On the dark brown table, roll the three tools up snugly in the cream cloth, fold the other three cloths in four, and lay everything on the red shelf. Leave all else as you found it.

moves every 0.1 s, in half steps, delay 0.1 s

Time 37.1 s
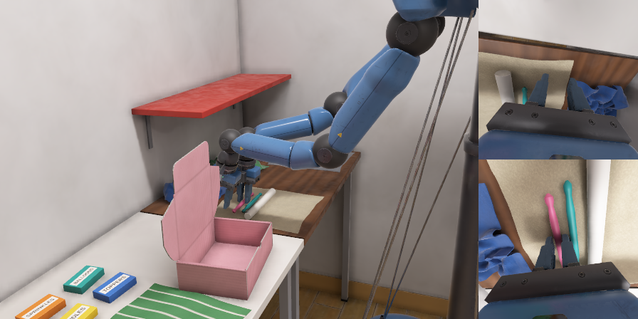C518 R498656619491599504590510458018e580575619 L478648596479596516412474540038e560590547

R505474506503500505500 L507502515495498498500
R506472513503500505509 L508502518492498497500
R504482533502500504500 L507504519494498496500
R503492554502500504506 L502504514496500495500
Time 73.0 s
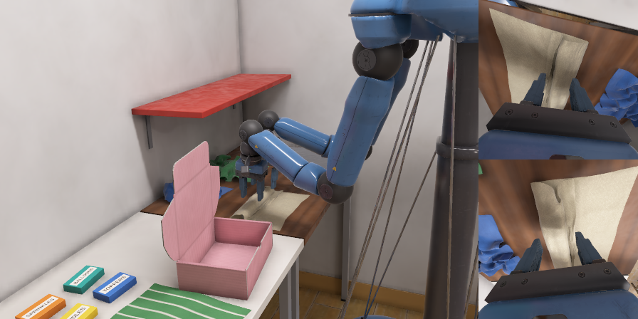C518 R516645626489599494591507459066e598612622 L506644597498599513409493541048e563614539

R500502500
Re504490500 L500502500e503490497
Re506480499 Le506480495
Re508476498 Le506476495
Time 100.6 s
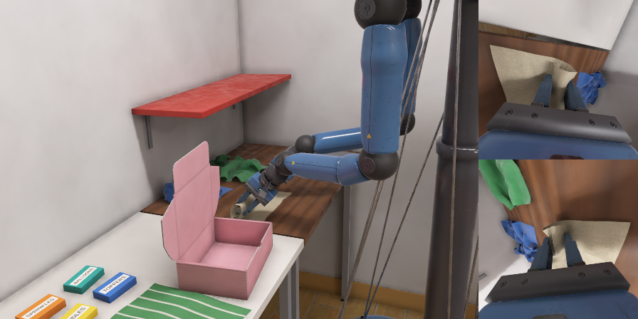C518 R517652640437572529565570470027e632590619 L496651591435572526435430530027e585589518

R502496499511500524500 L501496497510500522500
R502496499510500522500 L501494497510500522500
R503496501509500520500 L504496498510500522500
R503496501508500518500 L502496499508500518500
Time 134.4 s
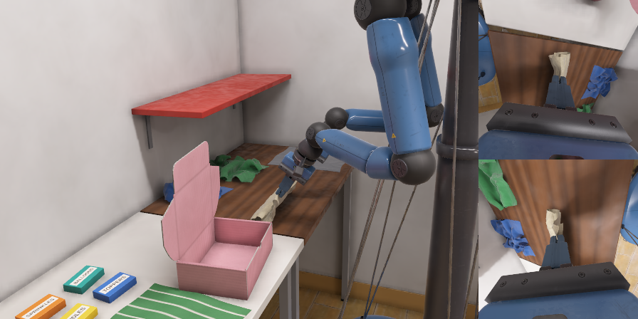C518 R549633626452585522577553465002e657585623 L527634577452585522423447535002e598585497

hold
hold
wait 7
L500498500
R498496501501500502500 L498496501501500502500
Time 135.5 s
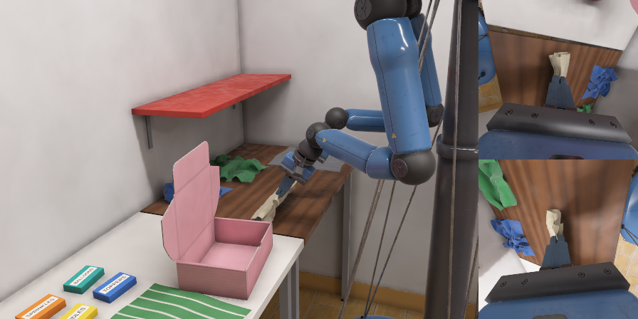C518 R549634626452585522577553465002e657585623 L527634577452585522423447535002e598585497

R496492502 L496492502
R493486503501500502500 L493486503501500502500
R488478508502500504500 L487478506502500504500
R485474509503500505500 L484474508503500505500
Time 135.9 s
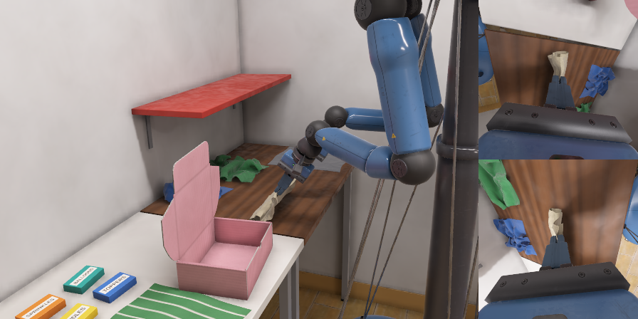C518 R548631626450584522576554465002e656585623 L526631578451584522424446535002e598585497

R482472508504502505500 L482472508503500505500
R482470508504502505500 L482470508503500505500
R482470508502500504500 L482468508503500505500
R482468508502500504500 L481468507502500504500
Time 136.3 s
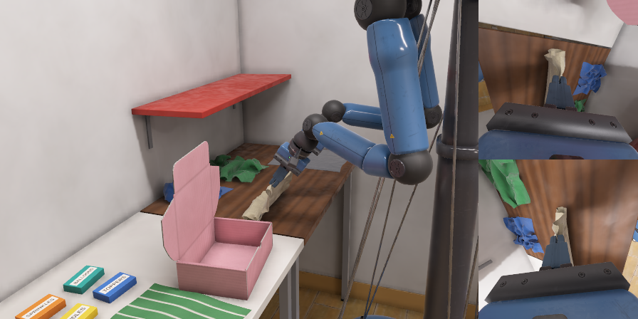C518 R544625628448582524574558466002e654586622 L522625580447582524426442534002e597586499

R484468508503500505500 L483468506502500504500
R484470508503500505500 L484468508503500505500
R484470508503500505500 L485470509503500505500
R484468508503500505500 L484470508503500505500
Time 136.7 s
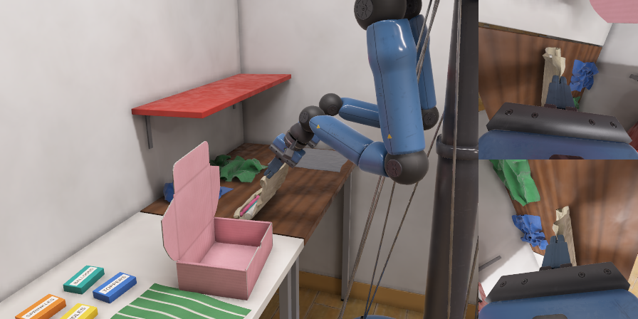C518 R540618630445579525572561467002e651586621 L518618581445579526428439533002e596586502

R484468508502500504500 L484470508
R485472507502500504500 L485472507502500504500
R487476506502500504500 L487474506500500504500
R491482504502500504500 L491482504500500504500
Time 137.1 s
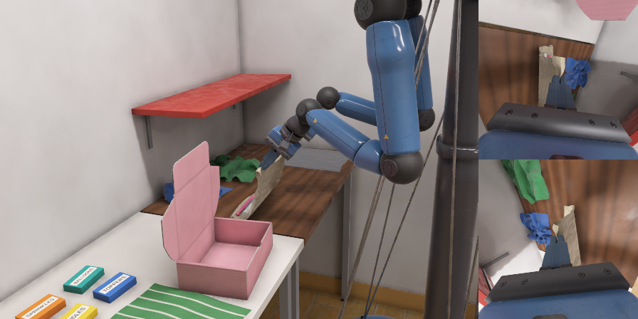C518 R537612631442577526570564468002e648587621 L514612583443577527430437533002e595587505

R495490503 L495490503
hold
L500498500
hold
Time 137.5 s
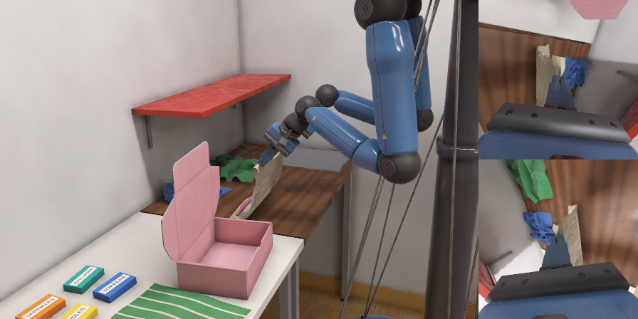C518 R536610632441576527569565468002e647588620 L513610583441577527431436533002e594588506

hold
hold
hold
hold
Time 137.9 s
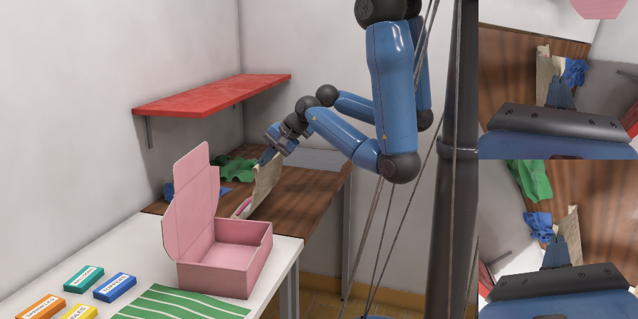C518 R536610632441576527569565468002e647588620 L513610583441577527431436533002e594588506

R507502497 L507502497
R515506493499500498500 L515506493
R524512489 L525512488501500497500
R534520484499500498500 L534520484500500496500
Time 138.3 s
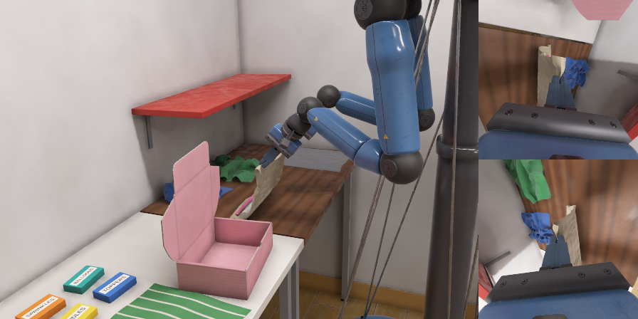C518 R538611631442577527570564468002e648587621 L515611582442577527430436533002e595587505

R544528482498500496500 L544528480497500495500
R548532480497500495500 L547532478497500495500
R549536477496500491500 L549536477497500493500
R549540477495500489500 L546540476496500491500
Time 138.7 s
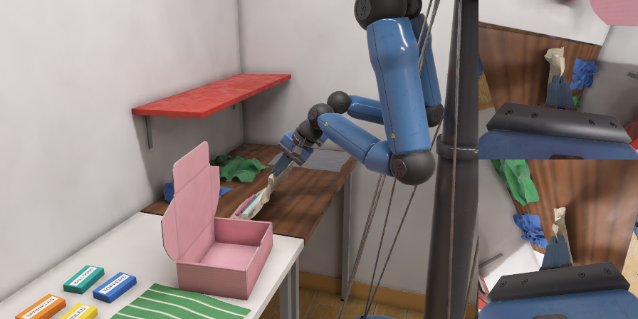C518 R547618627445579525572561467002e657585624 L525617578445580525428439533002e598585497

R545542479495500489500 L545542477495500489500
R542544481495500489500 L544546480494500487500
R538550482495500489500 L540550482494500487500
R536554483494500487500 L534552484494500487500
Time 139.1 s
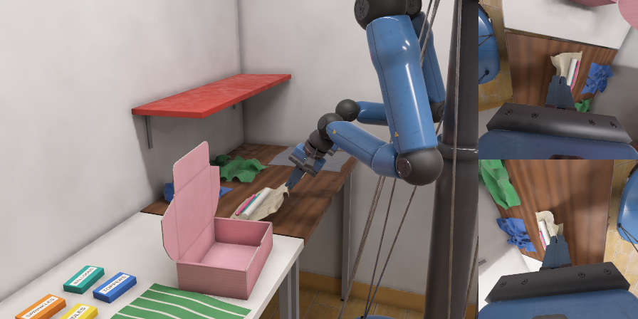C518 R558629622452585522577553464002e664582629 L536629573453585522422448536002e599582488

R531556486493500485500 L531556486494500487500
R527558487494500487500 L527560487494500487500
R522562490494500487500 L524562489494500487500
R520564491494500487500 L518562492494500487500
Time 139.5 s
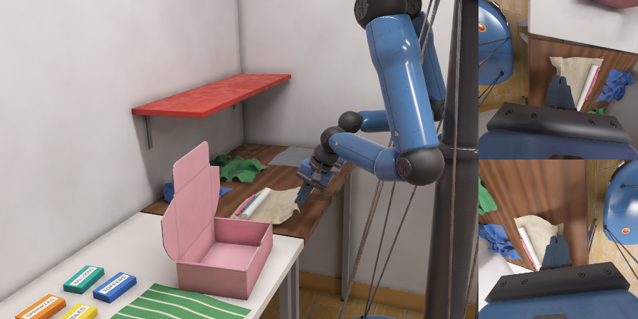C518 R564642619461590518582543462002e664582629 L542642570461590518418457538002e598581487

R515554493496500491500 L515554493495500489500
R509542496497500493500 L511544495497500493500
R505534497497500495500 L507534497497500495500
R505530497498500496500 L505528497
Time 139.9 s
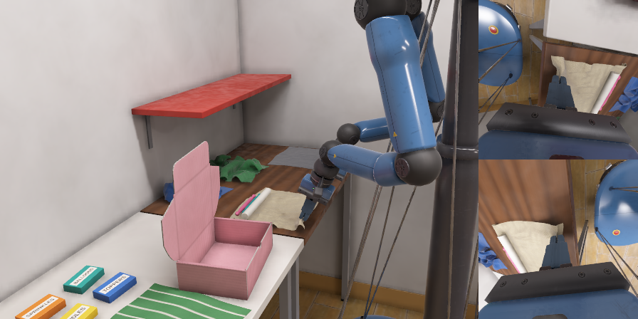C518 R567652618466593516584537461002e663582629 L545652569466593515416463539002e598582489

R505522497498500496500 L504522498498500496500
R504514498 L502514499
R502506499499500498500 L502506499
R500502500 L502502499
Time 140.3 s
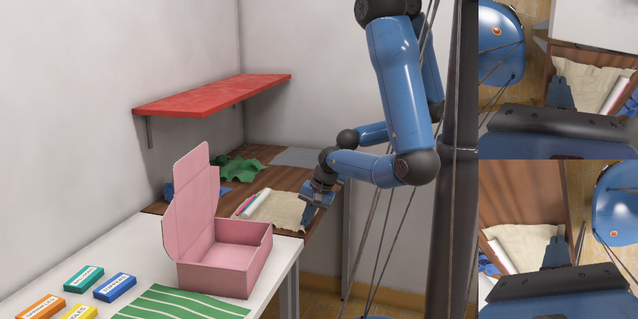C518 R568656617468594515585535461002e661583628 L545656569468594514415465539002e597583490

hold
L499500498499500498500
hold
hold
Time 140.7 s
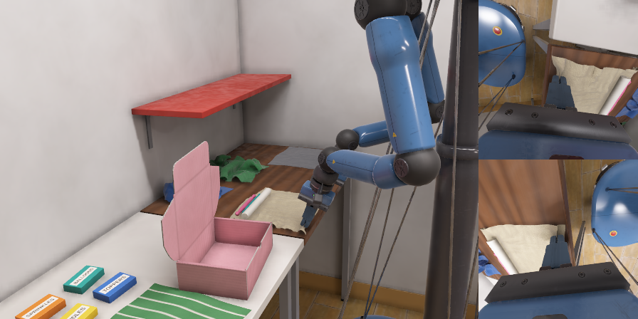C518 R567656617468594515585535461002e661583628 L545656568469594514415466539002e598583490

R500500500500500500506 L500500500500500500506
R502500499
R502496499500500500515 L502496499500500500515
R506486499 L505486497
R510474498499500498505 L507474497500500500505
